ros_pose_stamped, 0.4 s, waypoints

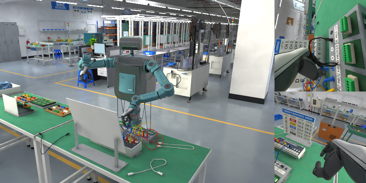R 521 -99 383, -12 45 -88, 99 -1 -14, 11, tips 17 29 106, 17 66 107, 6 44 74. L 491 282 82, 35 45 -82, -81 58 -2, 0, tips 15 -36 124, 16 -56 125, 6 -45 63. Base. Camera 1742 1244 832, -79 -55 -28, -57 82 1
right_pose: {position: {x: 0.5212, y: -0.0986, z: 0.3832}, orientation: {x: -0.702, y: -0.671, z: -0.115, w: 0.211}}
right_gripper: {position: 0.0108}
right_thumb: {thumb_x: 0.0174, thumb_y: 0.0289, thumb_z: 0.1063}
right_index: {index_x: 0.0174, index_y: 0.0658, index_z: 0.1074}
right_middle: {middle_x: 0.0063, middle_y: 0.0435, middle_z: 0.0737}
left_pose: {position: {x: 0.4913, y: 0.2824, z: 0.0816}, orientation: {x: -0.438, y: 0.847, z: 0.128, w: 0.273}}
left_gripper: {position: 0.0000}
left_thumb: {thumb_x: 0.0145, thumb_y: -0.0361, thumb_z: 0.1236}
left_index: {index_x: 0.0160, index_y: -0.0564, index_z: 0.1252}
left_middle: {middle_x: 0.0063, middle_y: -0.0447, middle_z: 0.0628}
base: {forward: 0.0000, left: 0.0000, turn_left: 0.000}

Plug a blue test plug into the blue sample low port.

right_pose: {position: {x: 0.5219, y: -0.0978, z: 0.3832}, orientation: {x: -0.702, y: -0.671, z: -0.115, w: 0.211}}
right_gripper: {position: 0.0109}
right_thumb: {thumb_x: 0.0172, thumb_y: 0.0285, thumb_z: 0.1061}
right_index: {index_x: 0.0175, index_y: 0.0653, index_z: 0.1073}
left_pose: {position: {x: 0.4914, y: 0.2839, z: 0.0731}, orientation: {x: -0.439, y: 0.846, z: 0.124, w: 0.276}}
left_thumb: {thumb_x: 0.0183, thumb_y: -0.0593, thumb_z: 0.1140}
left_index: {index_x: 0.0209, index_y: -0.0318, index_z: 0.1137}
left_middle: {middle_x: 0.0063, middle_y: -0.0447, middle_z: 0.0627}
base: {forward: 0.0001, left: 0.0003, turn_left: 0.000}
